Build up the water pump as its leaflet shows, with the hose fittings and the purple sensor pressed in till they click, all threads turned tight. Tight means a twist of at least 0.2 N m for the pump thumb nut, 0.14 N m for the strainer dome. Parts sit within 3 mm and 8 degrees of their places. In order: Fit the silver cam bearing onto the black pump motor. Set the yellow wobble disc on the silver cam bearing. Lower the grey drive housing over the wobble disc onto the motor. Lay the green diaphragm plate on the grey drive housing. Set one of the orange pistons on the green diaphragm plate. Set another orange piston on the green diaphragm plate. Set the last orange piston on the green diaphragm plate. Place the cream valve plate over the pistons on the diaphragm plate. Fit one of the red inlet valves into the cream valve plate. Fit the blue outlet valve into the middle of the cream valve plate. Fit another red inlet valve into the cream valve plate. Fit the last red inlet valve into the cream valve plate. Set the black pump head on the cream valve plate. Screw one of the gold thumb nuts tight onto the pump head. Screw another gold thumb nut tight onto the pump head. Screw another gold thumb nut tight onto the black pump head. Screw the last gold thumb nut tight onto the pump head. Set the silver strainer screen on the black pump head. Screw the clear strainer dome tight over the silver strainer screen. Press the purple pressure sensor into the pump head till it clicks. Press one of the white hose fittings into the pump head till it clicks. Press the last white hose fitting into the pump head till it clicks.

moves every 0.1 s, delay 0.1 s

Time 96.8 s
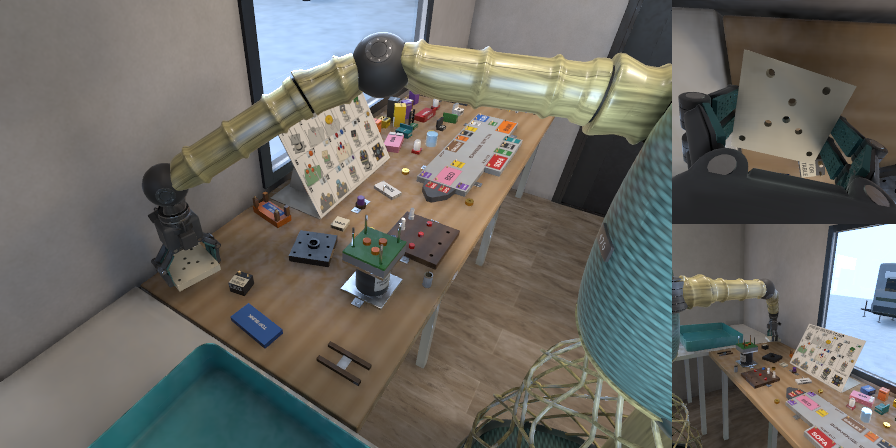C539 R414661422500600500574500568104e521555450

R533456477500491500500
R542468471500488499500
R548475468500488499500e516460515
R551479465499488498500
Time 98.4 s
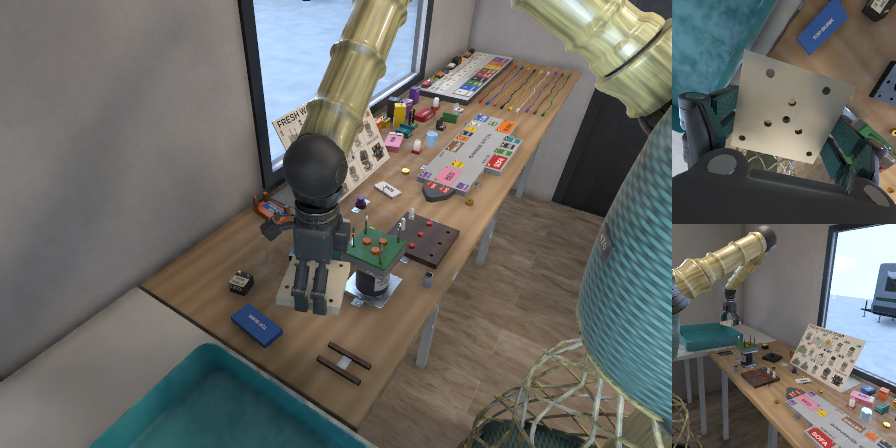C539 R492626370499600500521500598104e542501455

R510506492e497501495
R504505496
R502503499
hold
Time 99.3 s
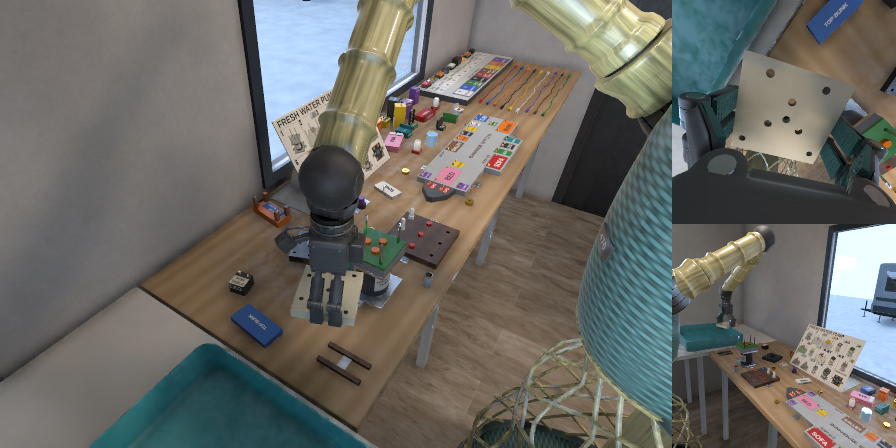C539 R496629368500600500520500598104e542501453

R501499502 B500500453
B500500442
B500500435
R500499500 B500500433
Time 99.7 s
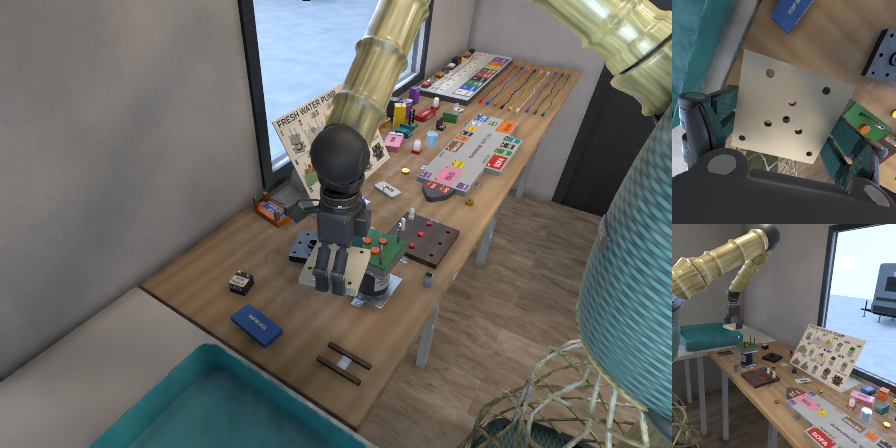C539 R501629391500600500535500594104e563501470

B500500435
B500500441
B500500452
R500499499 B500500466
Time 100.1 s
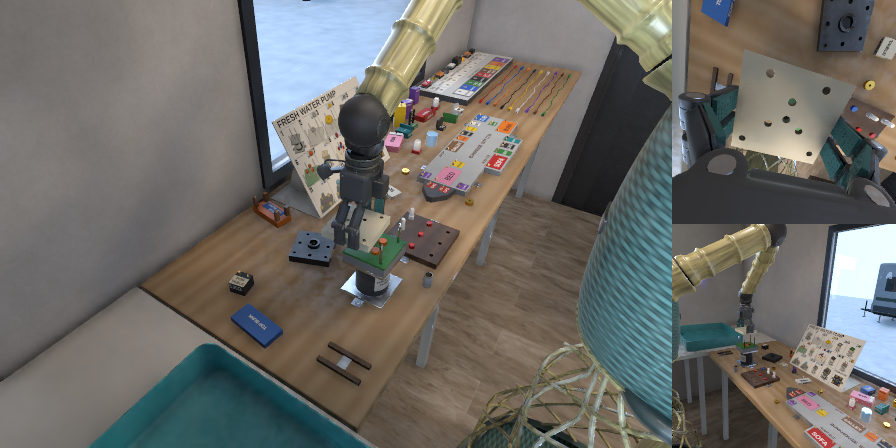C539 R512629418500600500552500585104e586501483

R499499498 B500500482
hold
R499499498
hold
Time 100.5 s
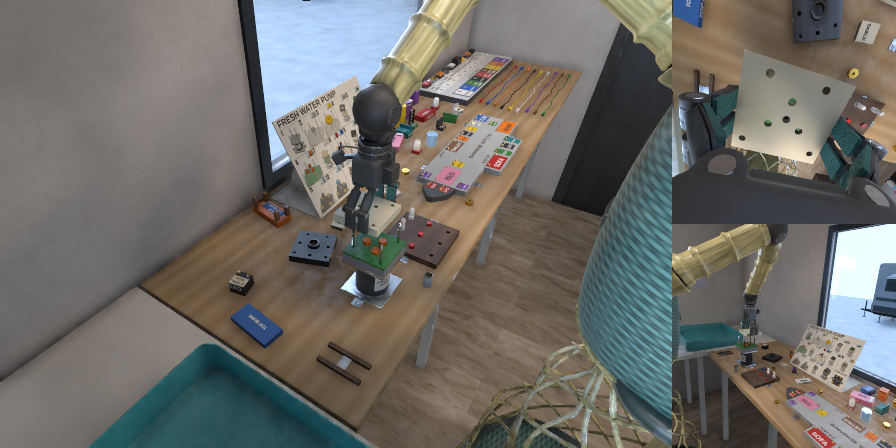C539 R516629423500600500556500583104e591501485

hold
hold
hold
R501499499
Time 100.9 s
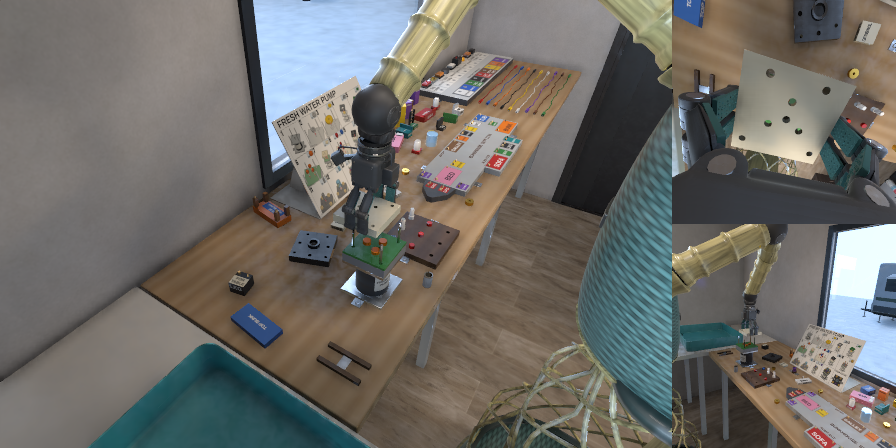C539 R516629423500600500556500583104e590500484

R505499496
R510500493
R512504492
R510507493
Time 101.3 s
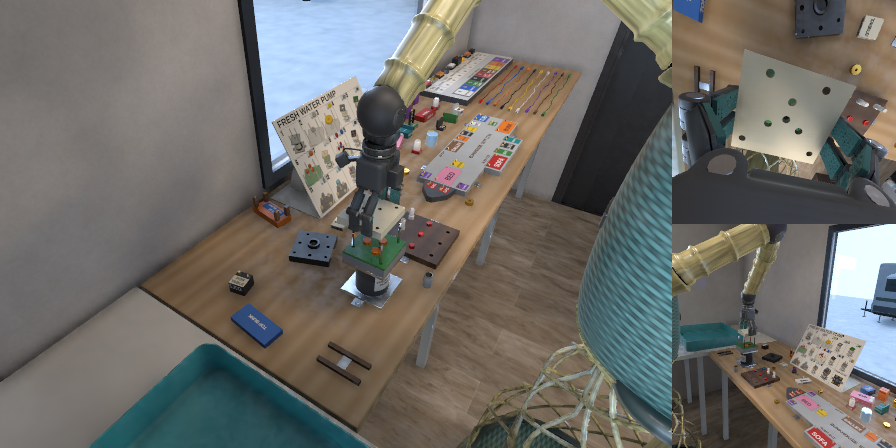C539 R519629421500600500556500583104e590499483

R505508496
R502509499e496506502
R500508500
R500506500
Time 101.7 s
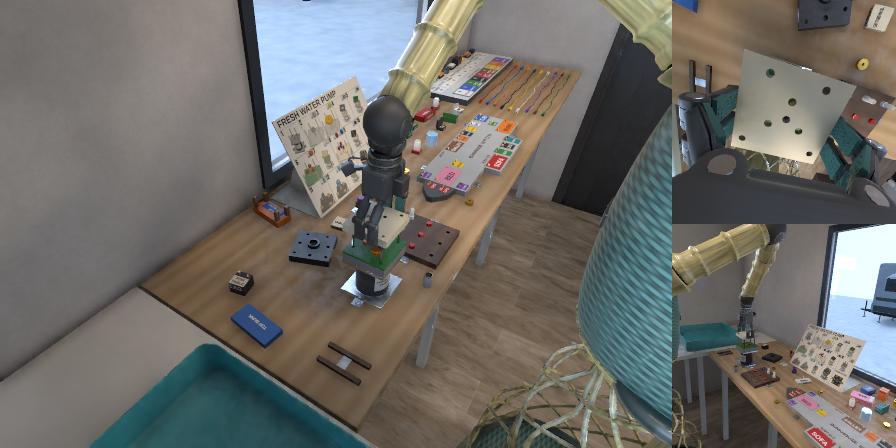C539 R520634420500600500556500583104e589501483

R500504499
R500502499
hold
R500500500
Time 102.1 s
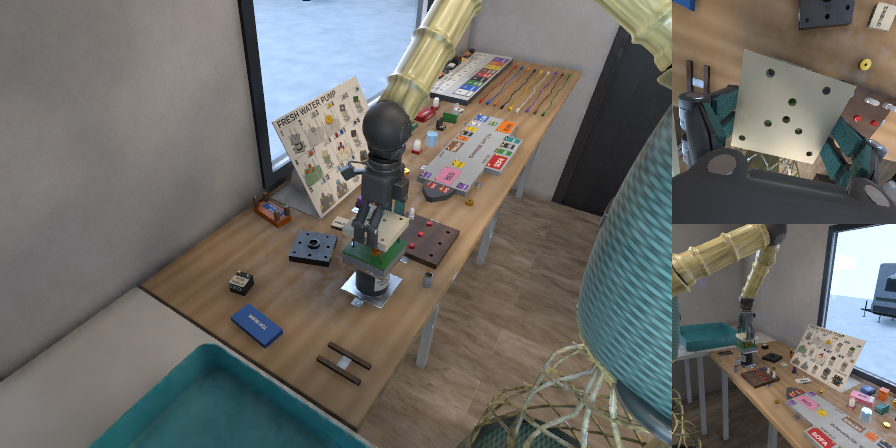C539 R520635420500600500556500583104e588501483

hold
hold
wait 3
R501499500
hold
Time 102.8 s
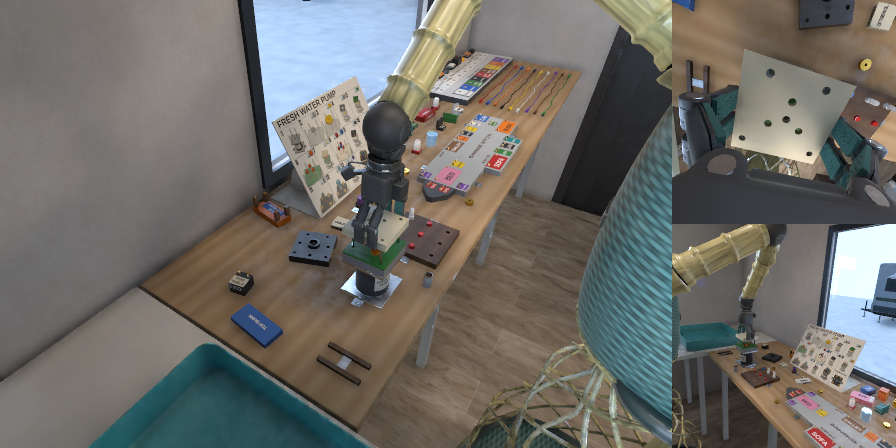C539 R521635420500600500556500583104e588501483

hold
hold
R500506500
R500514500
R500520500e491512500
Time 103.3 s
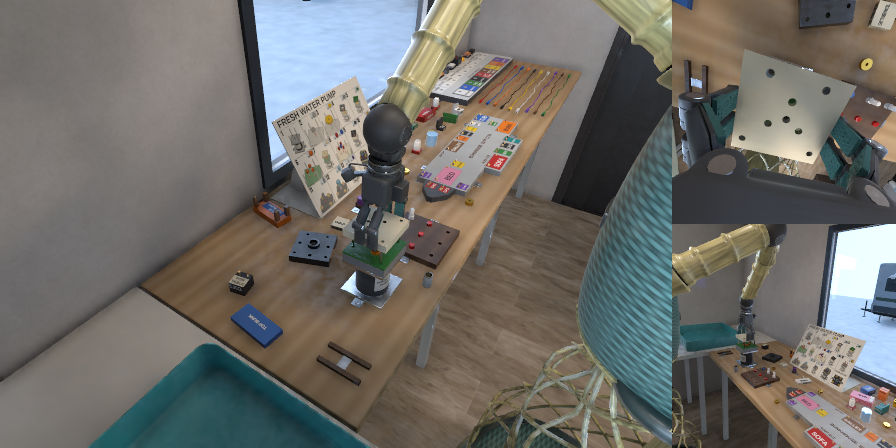C539 R521638420500600500556500583104e586502482

R500521500e490513500
R500517500e492510499
R501511500
R501506500
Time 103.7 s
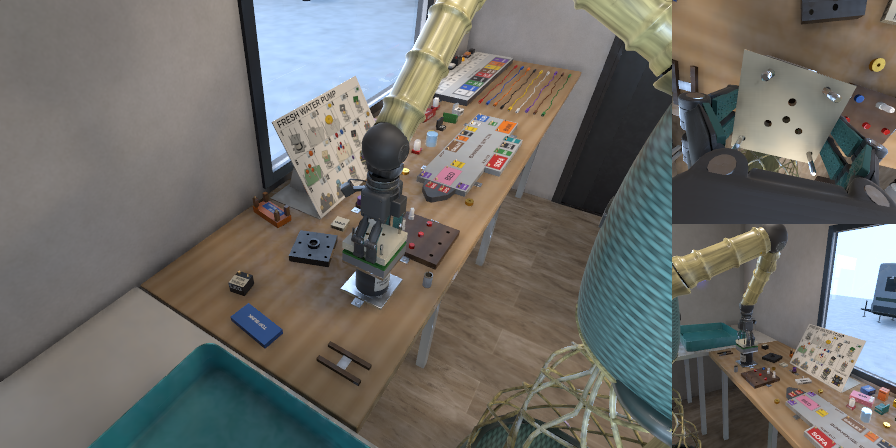C539 R521646420500600500556500583104e583507482

R500503500
hold
hold
hold
hold
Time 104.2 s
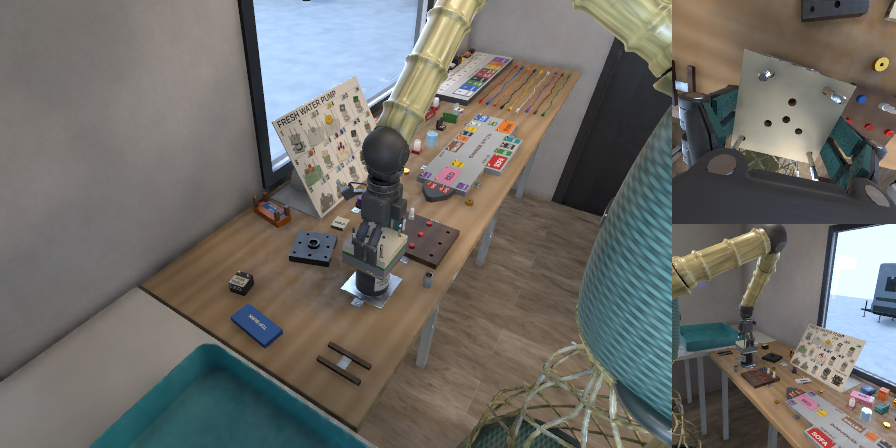C539 R521647420500600500556500583104e582507482

hold
R500501500500500500510
hold
hold
hold
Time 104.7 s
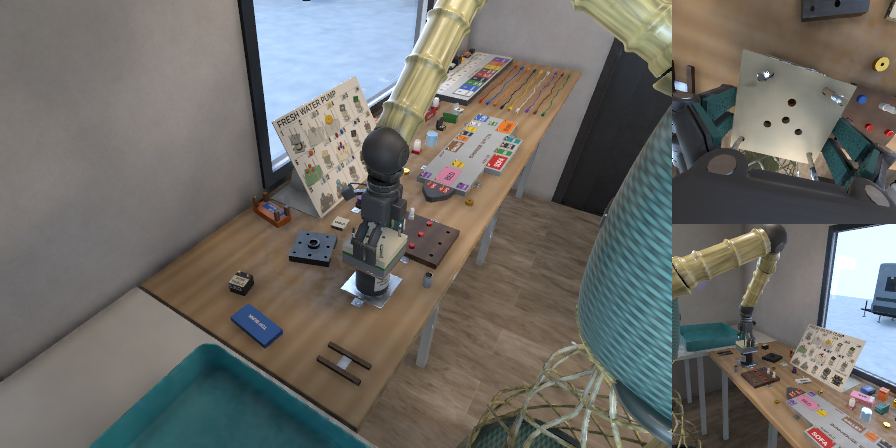C539 R521647420500600500556500583112e582508482

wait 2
R500495500
R500488500
R500477499
R500466499e517484504
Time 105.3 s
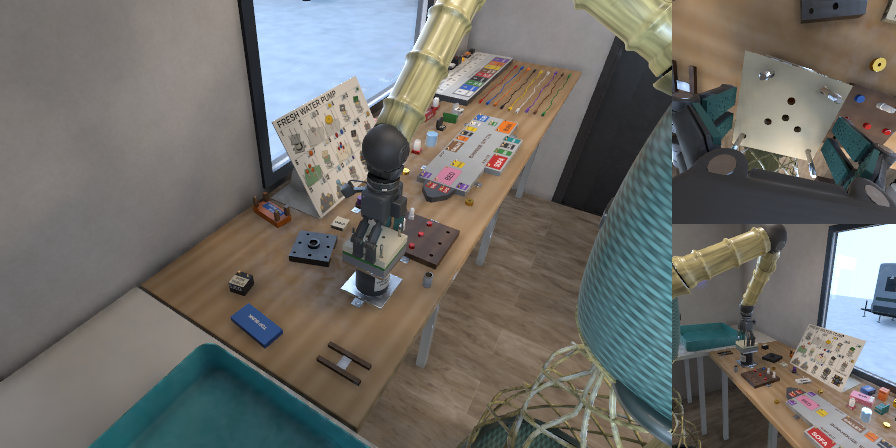C539 R521644420500600500556500583112e585504482

R502463502e521484507
R506469506e521485508
R515480514e525488512
R527490526e533492520
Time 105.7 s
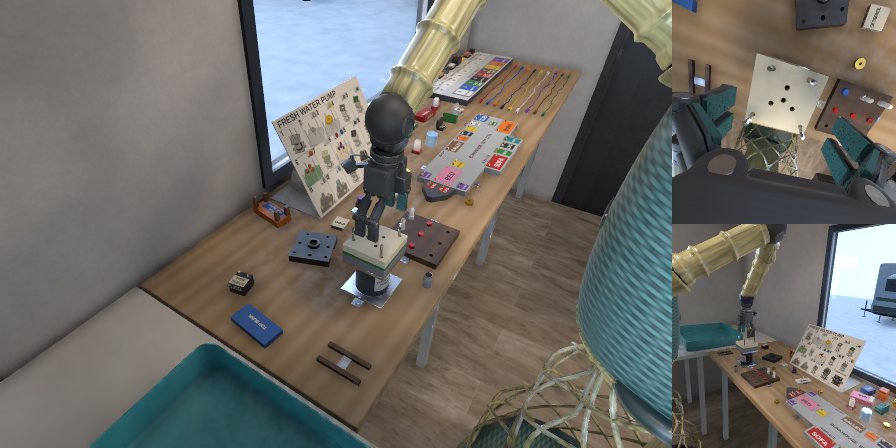C539 R522630421500600500556500583112e592499484

R537500535e540495526
R541506540e542499527
R540515539e538504525
R536524534e529509522
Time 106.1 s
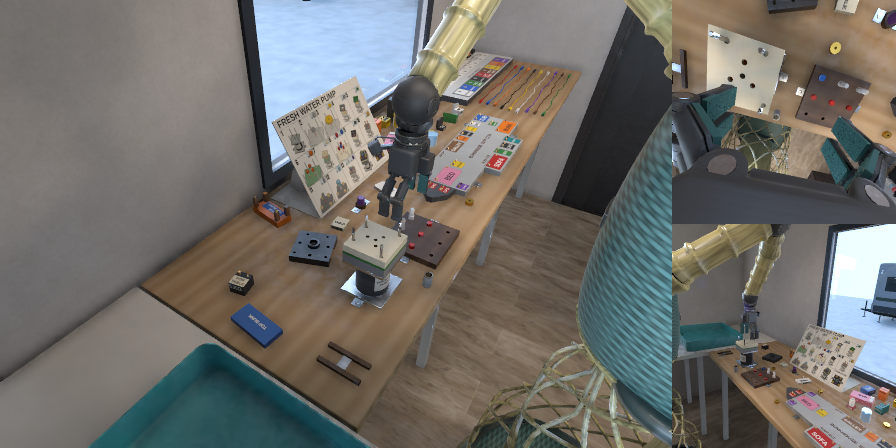C539 R536629435500600500556501583112e608496495

R528534526e513514517
R517542516e493520510
R508544507e481522505
R503540502e478521501
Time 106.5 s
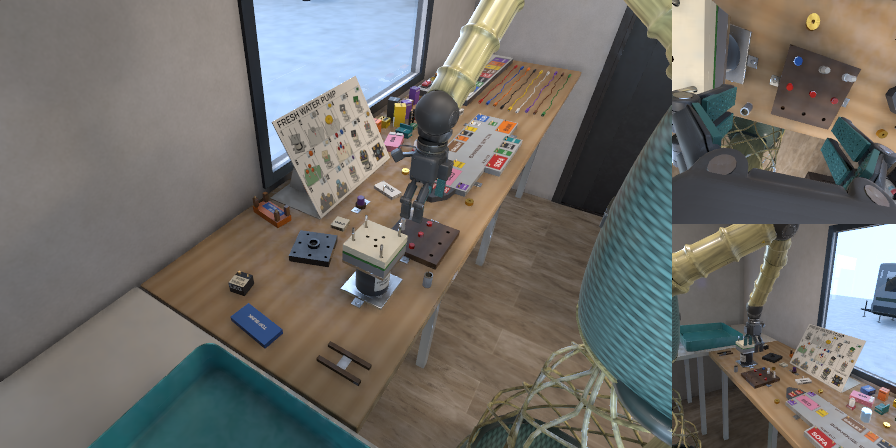C539 R549646448500600499556501583112e612505503

R501531501e482518500
R501521501e488513500
R500512500e492508500
R500507499
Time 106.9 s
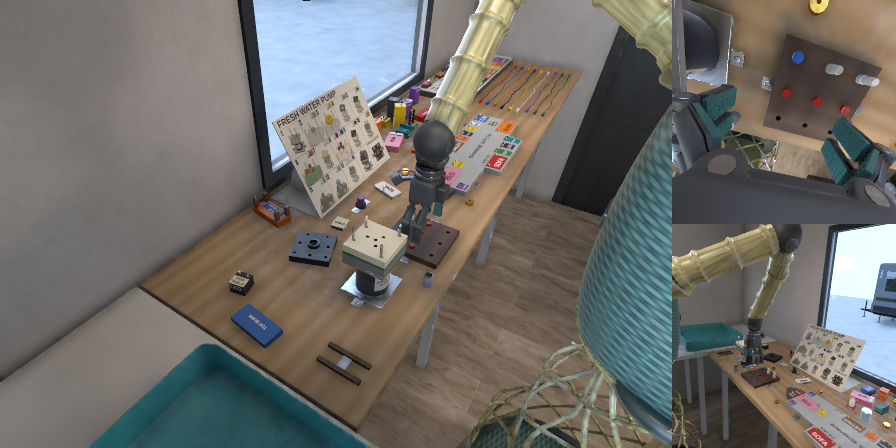C539 R550659449500600500556500583112e606512503

R500503499
hold
hold
hold
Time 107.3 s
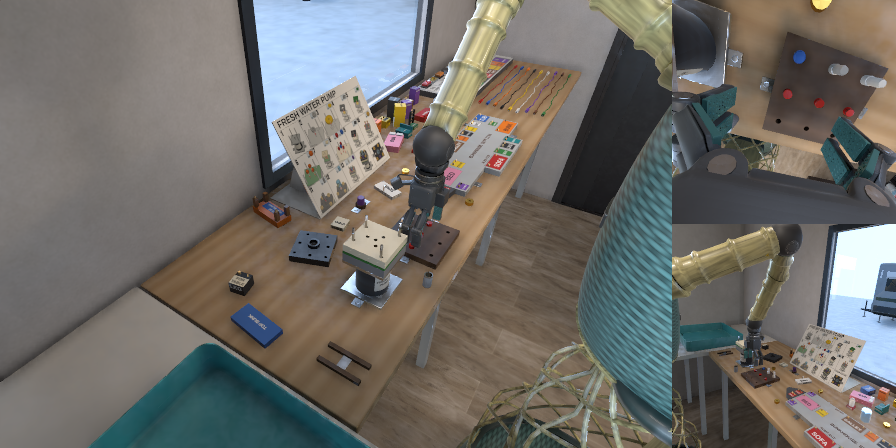C539 R550660448500600500556500583112e606512503

hold
hold
R500506501500500500460
R499513501500500500460
R499517500500500500460
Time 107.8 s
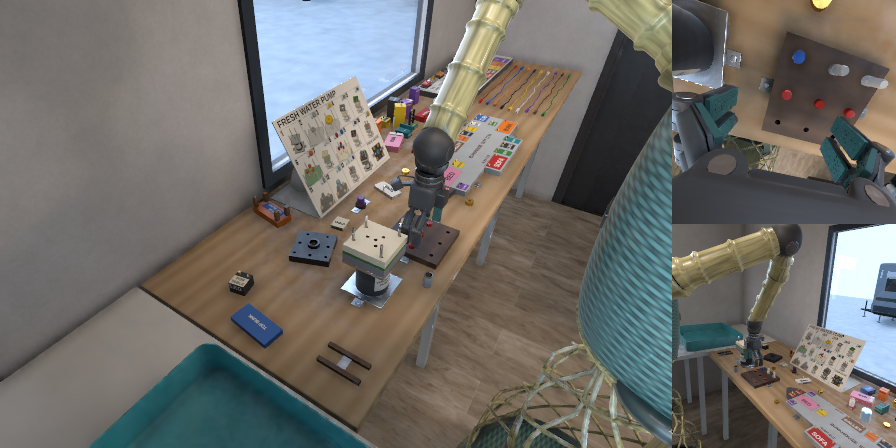C539 R550662449500600500556500583102e605513503

R499518500500500500460
R499517500500500500460e492514502
R500515500e494513503
R501510500
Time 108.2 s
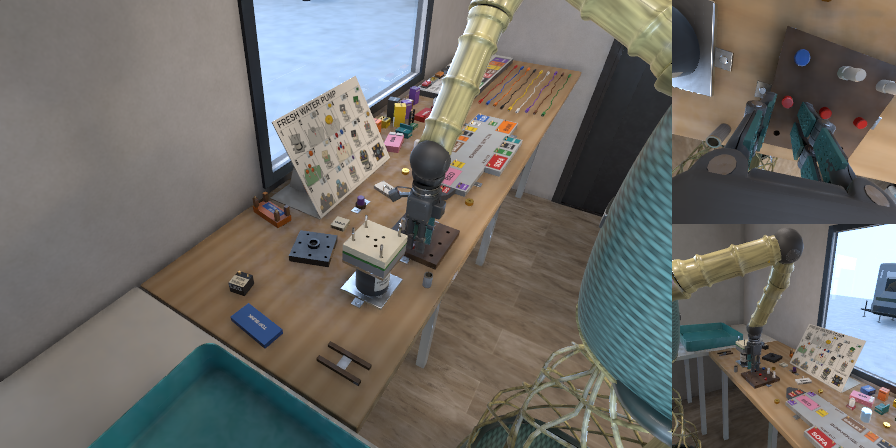C539 R549670449500600500556500583028e601518503

R500505500
R500502499
hold
hold
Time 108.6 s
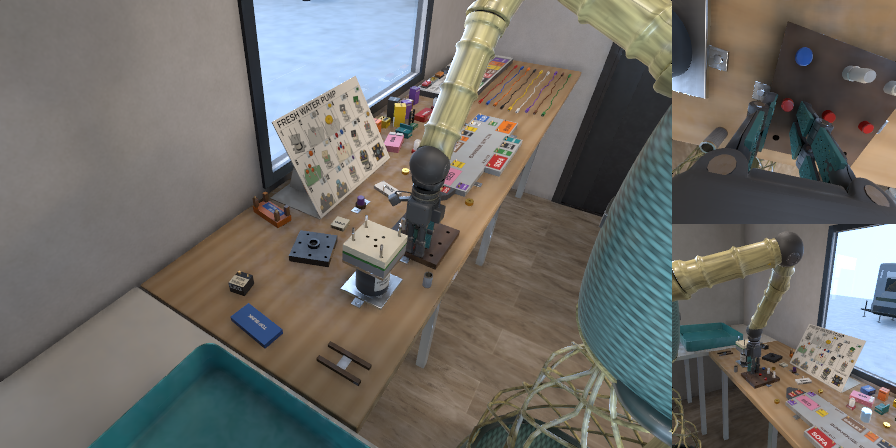C539 R549672449500600500556500583029e599520504

hold
hold
R500500500500500500479
hold
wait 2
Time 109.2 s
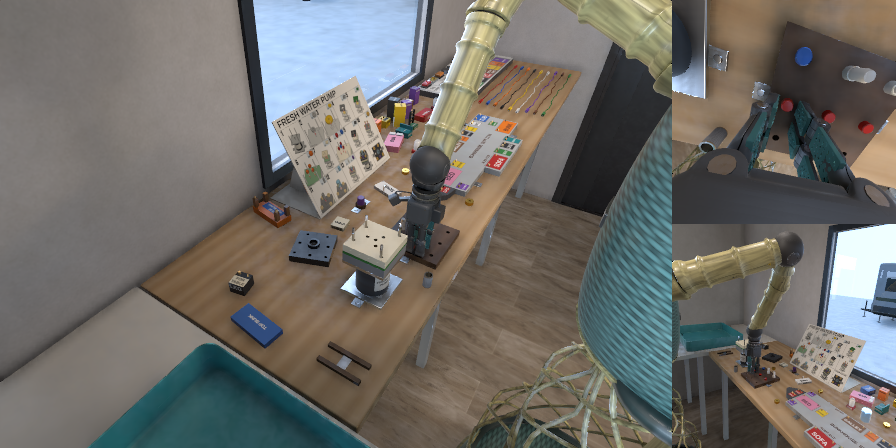C539 R549672449500600500556500583014e600521504

hold
hold
R500496500
R500491500
R500481499
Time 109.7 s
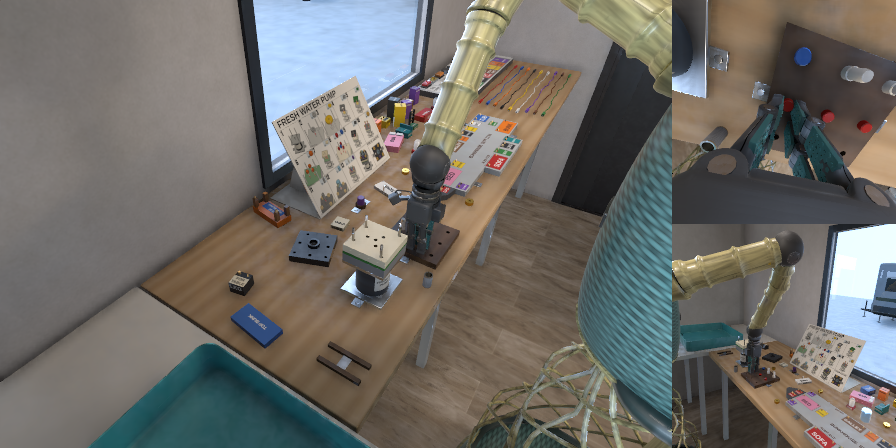C539 R549671449500600500556500583013e600520504

R499469499e516479499
R498456498e523472499
R495446496e526467496
R491441493e525466493
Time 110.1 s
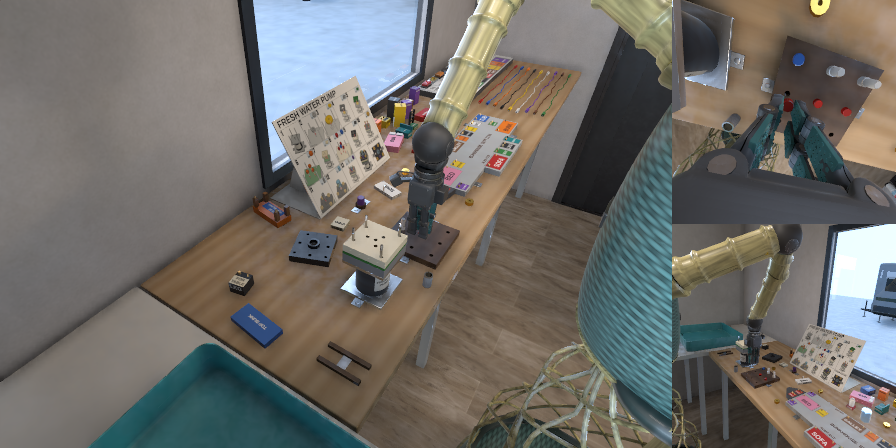C539 R548652448500600500556500583013e610507503

R487441488e520470491
R479447482e508475488
R469456475500501500500e492482483
R461469468e476490478
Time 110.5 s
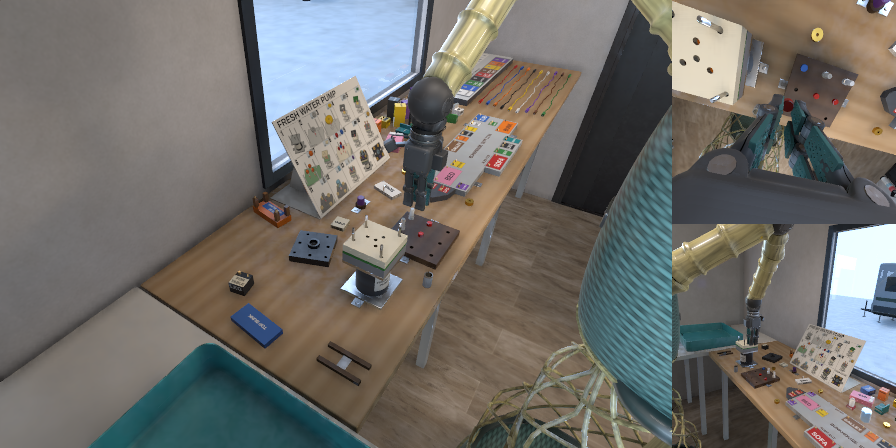C539 R542630442500600500556500583013e615497499

R456482463e463497475
R456494463e457503475
R462504468e460508477
R474514478e468511483
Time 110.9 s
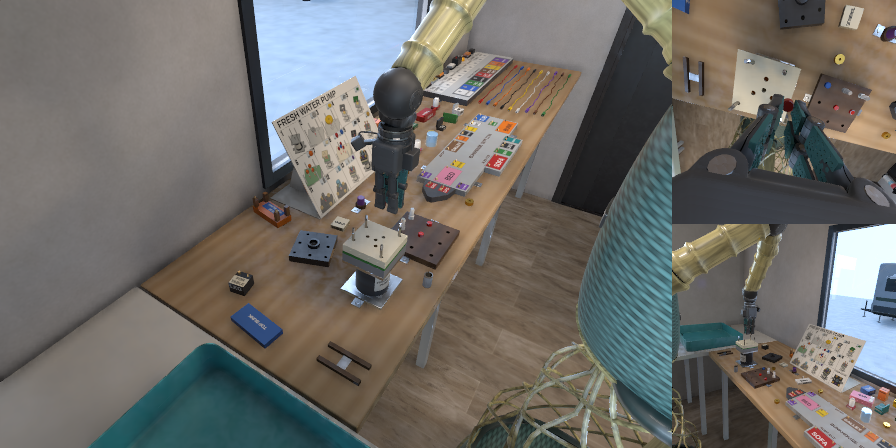C539 R522624425501600500557499582013e596496486

R487524488e476514491
R495527496e482514496
R498523499e488511498
R500515500e493507499
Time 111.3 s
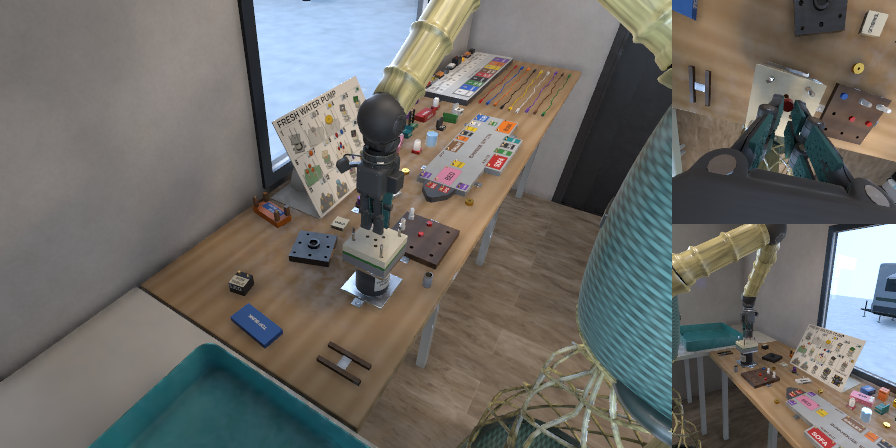C539 R518634422500600500557500582013e588501483

R501508499
R501503499
hold
hold
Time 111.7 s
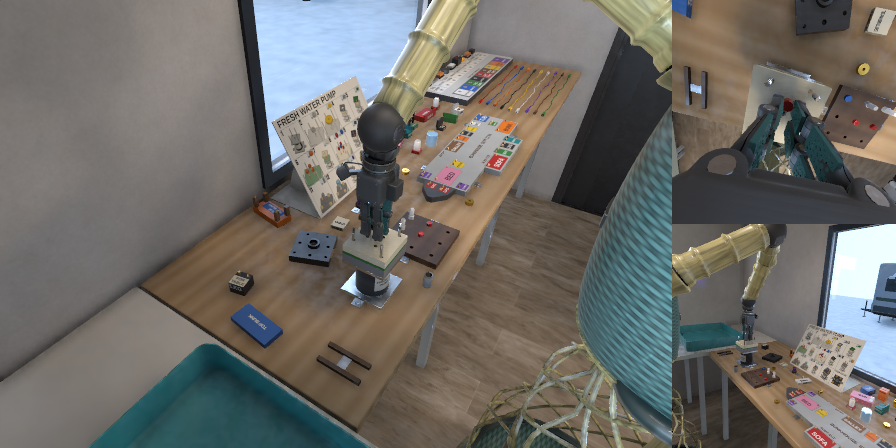C539 R518637422500600500557500582013e587502483

R500500500
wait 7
R500501499
R500502499
R500503499
R500504500
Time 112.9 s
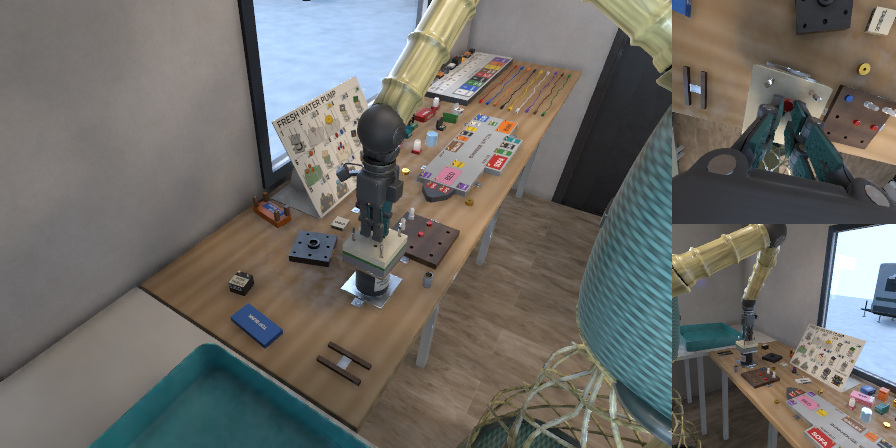C539 R518637422500600500557500582013e586503482

R500505500
R500505500
R500504500
R500503500
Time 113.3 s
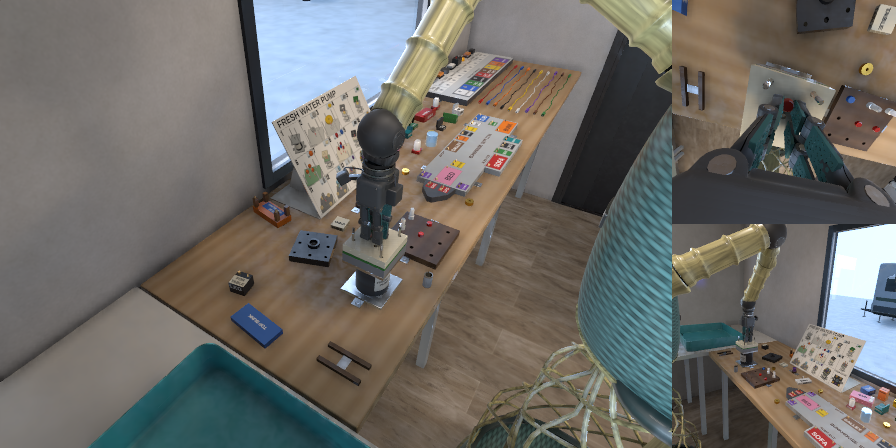C539 R518639422500600500557500582013e585503482

hold
hold
R500501500500500500510
R500501500500500500508
hold
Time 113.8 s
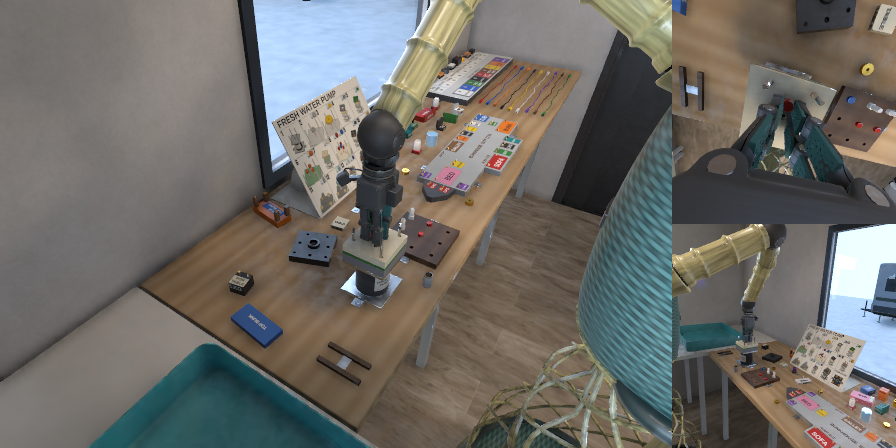C539 R518640422500600500557500582024e585504482

hold
hold
hold
R500495499
R500487499e506496503
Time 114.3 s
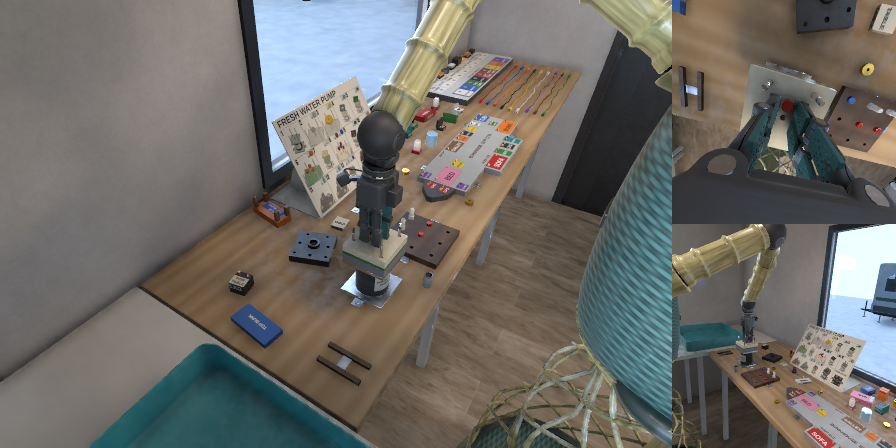C539 R518640422500600500557500582022e585504482

R500477500e512491504
R501468501e516486503
R505469507e521486507
R511478520e527490514
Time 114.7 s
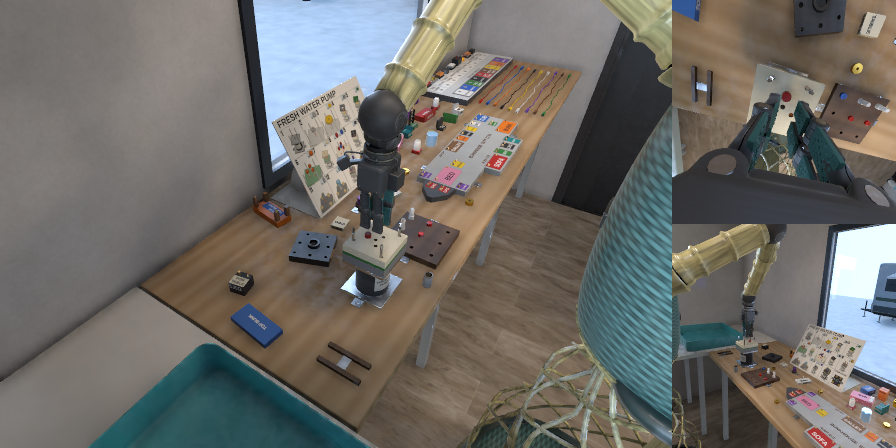C539 R518629422499600500557500582022e590499483

R519492534e531497522
R526504545e536502528
R528518547e532509528
R526530543e523516525
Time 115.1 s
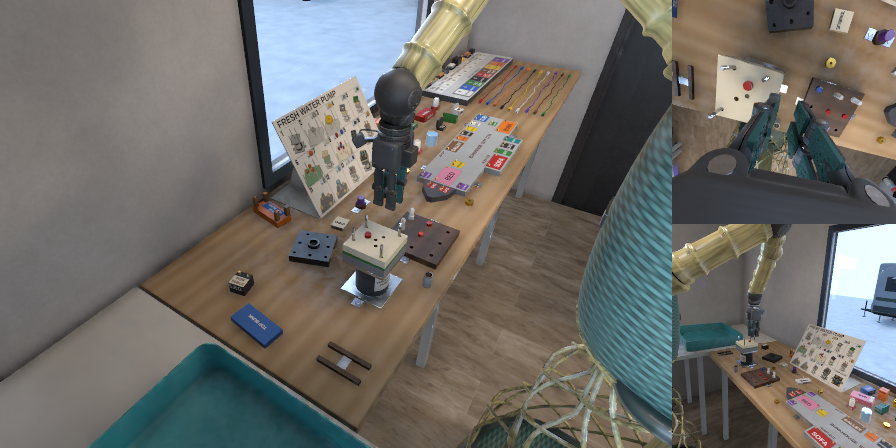C539 R528627438499600500557501582022e604497492

R521541536e511521520
R516550528e499525515
R511554519e488528510
R507554512e482529506
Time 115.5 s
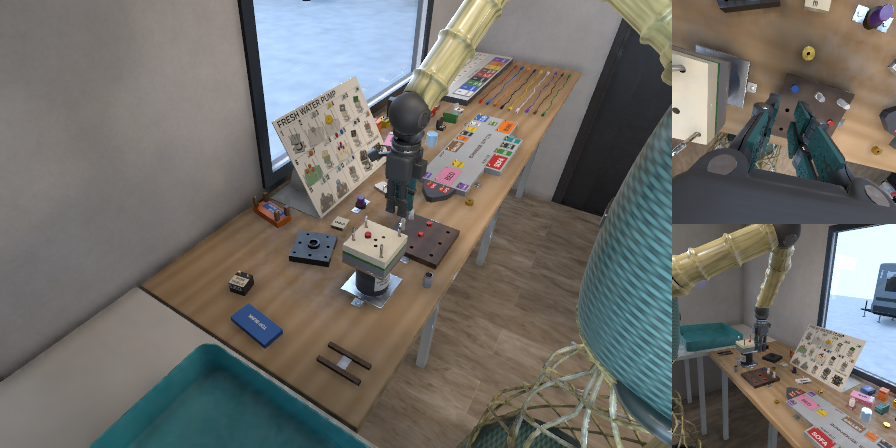C539 R537650454500600500557500582022e608510503

R504549507e480528503
R502540503e482524501
R501529501
R501520499
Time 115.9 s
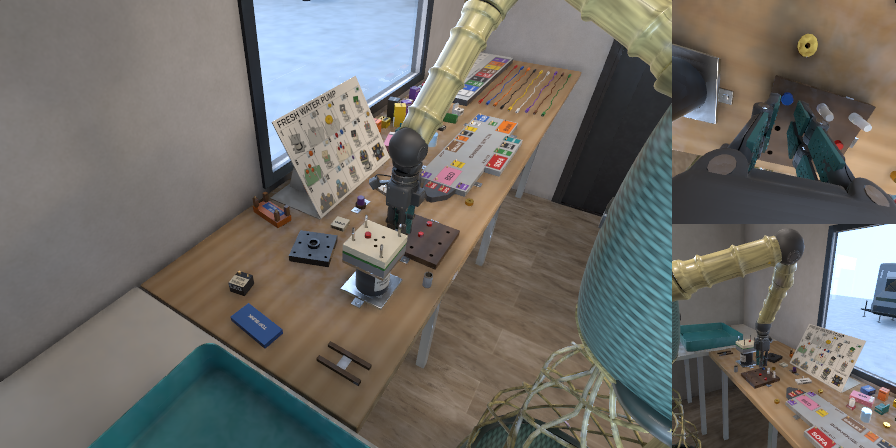C539 R538668456500600500557500582022e601520504

R500513499
R500507499
R500503500
hold
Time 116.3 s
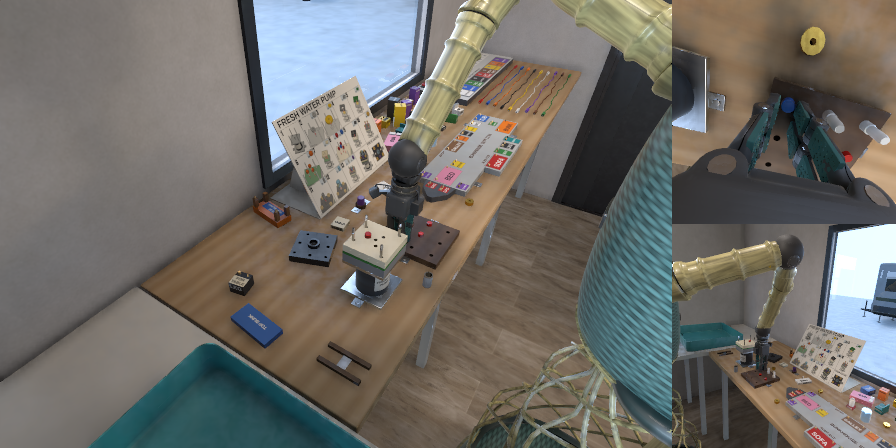C539 R538672456500600500557500582022e598523504

hold
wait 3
R500499500
R500498500
hold
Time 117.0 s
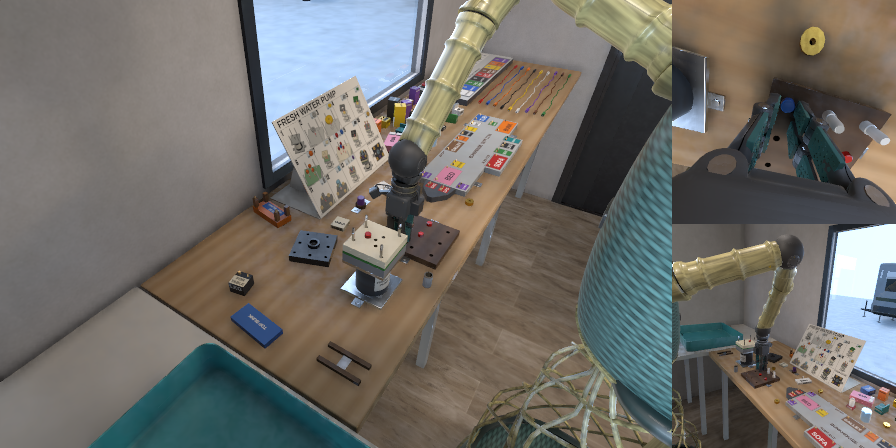C539 R538672456500600500557500582022e598523504

hold
hold
R500500500500500500487
hold
hold
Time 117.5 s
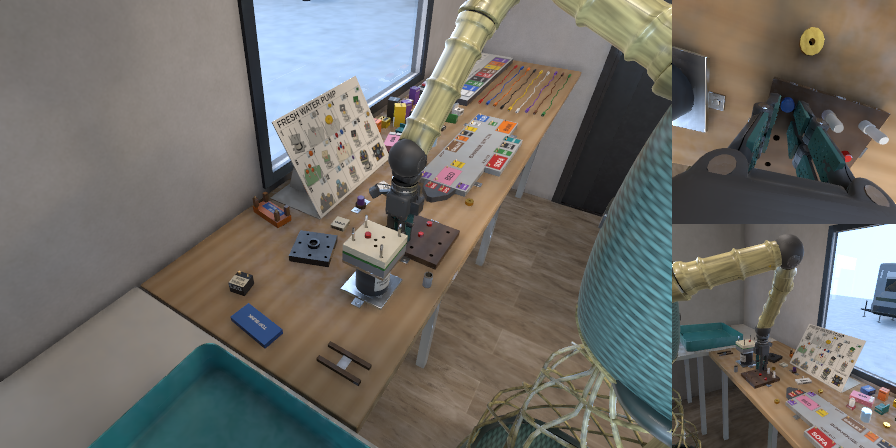C539 R538672456500600500557500582017e599522504

hold
R500497499
R500491499
R500481500e510490502
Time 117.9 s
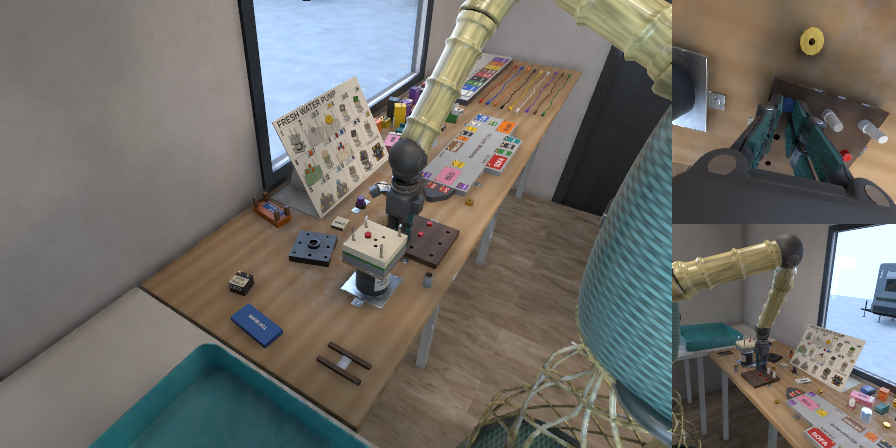C539 R538671456500600500557500582015e599522504

R500469500e516483502
R499457498e520475500
R497446494e523469497
R495442489e522468494
